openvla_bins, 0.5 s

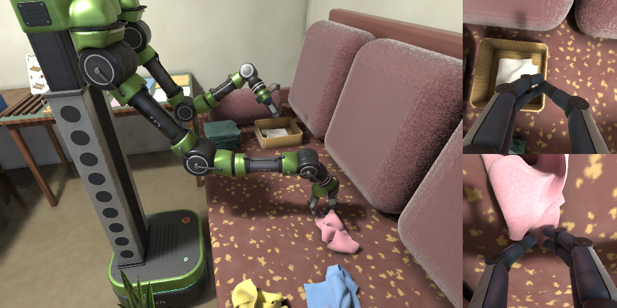R 326 208 996, 7 83 55, -99 11 -4, 9, tips 0 -14 145, 12 13 147, -12 12 147. L 215 -188 1314, 56 65 51, 14 54 -83, 0, tips 0 6 144, 12 -3 146, -12 -2 146. Base. Camera 1454, -5 -84 -55

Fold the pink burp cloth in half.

133 127 128 128 128 128 0 128 134 128 128 122 128 128 121 127 128 128 128 128 128 128 0 128 128 128 128 128 128 128 128 128 128 128 128
